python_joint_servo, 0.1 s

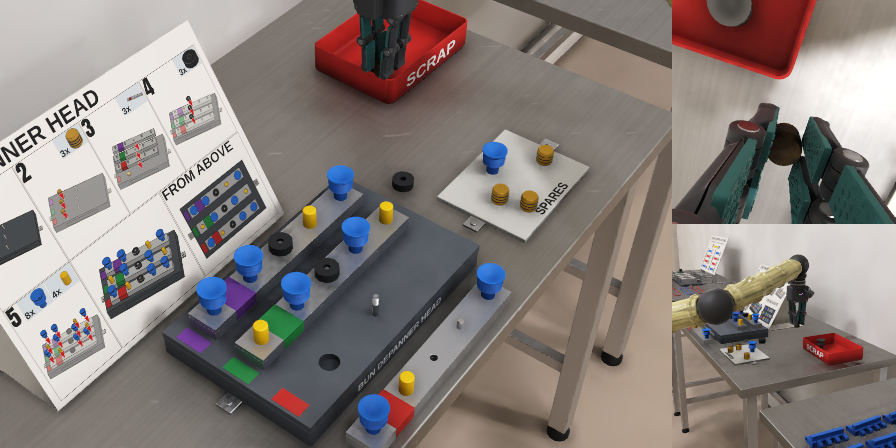R joints 127 63 63 83 -74 -98 -58, 756 -561 968, -1 1 -100, -97 26 1, 20. Torso joints 430. Base. Camera 343 642 1871, 27 -66 -70, -93 -38 0
arm.servo_j([2.211, 1.097, 1.098, 1.448, -1.297, -1.713, -1.008])
arm.gripper.move(0.020)
torso.move(0.430)
base.move(0.000, 0.000, 0.000)

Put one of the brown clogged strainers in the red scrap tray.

arm.servo_j([2.189, 1.094, 1.091, 1.325, -1.323, -1.716, -1.129])
arm.gripper.move(0.010)
